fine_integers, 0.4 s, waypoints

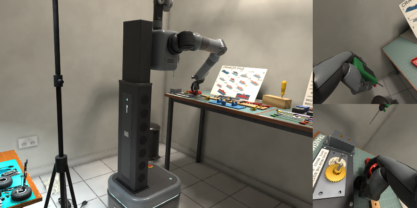R 599 95 825, 3 7 -100, 51 86 7, 13, tips 17 25 108, 26 66 109, 6 43 70, -13 40 62. L 647 402 1071, 0 0 -100, -100 -8 0, 36, tips 16 -18 123, 26 -70 124, 6 -70 125, -16 -87 121. Base. Camera -980 -1182 1135, 65 73 -21, 75 -66 5
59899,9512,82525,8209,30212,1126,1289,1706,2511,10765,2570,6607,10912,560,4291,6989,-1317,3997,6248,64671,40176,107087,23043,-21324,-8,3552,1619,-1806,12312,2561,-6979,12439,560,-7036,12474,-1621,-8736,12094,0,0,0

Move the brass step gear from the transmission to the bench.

54226,10074,87708,13193,28187,1097,1236,1703,2624,10752,2597,6640,10911,560,4407,7473,-1327,4067,6576,64599,40083,107269,23053,-21332,-13,2081,2204,-5508,11122,2375,-4627,11627,560,-5497,11917,-1622,-8714,12093,-1,0,-5
